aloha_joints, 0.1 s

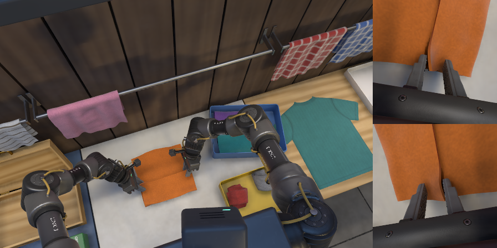R joints 66 12 -117 71 -48 10 61, 425 -83 29, -29 26 -92, 96 4 -29, 28. L joints 67 23 -121 79 -34 13 62, 422 131 31, -25 -42 -87, -96 -4 29, 28. Torso joints 881. Camera 109 27 1284, 39 -13 -91, -31 -95 0
[1.161, 0.406, -2.114, 1.371, -0.597, 0.222, 1.079, 0.25, 1.150, 0.212, -2.040, 1.243, -0.832, 0.172, 1.059, 0.25, 0.881]

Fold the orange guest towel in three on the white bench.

[1.173, 0.407, -2.115, 1.394, -0.592, 0.166, 1.077, 0.27, 1.170, 0.216, -2.064, 1.279, -0.798, 0.126, 1.082, 0.27, 0.881]
